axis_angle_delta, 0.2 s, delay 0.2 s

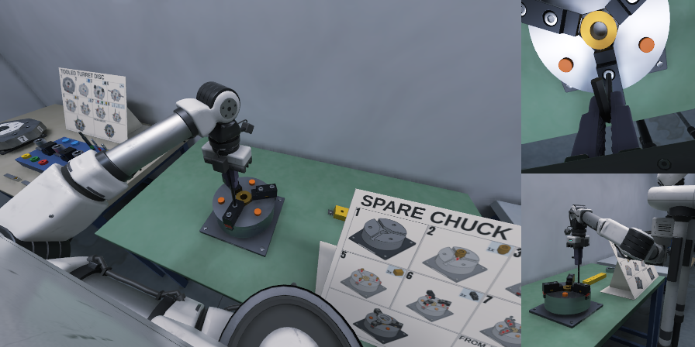R 532 224 254, 0 0 -100, -1 -100 0, 8. Base. Camera 247 29 613, 67 25 -70, 35 -94 0

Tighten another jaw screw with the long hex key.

position: 0.0 0.1 0.3; rotation: 0.02 -0.01 1.00 3.5; gripper: 0.0
base: 0.0 0.0 0.0
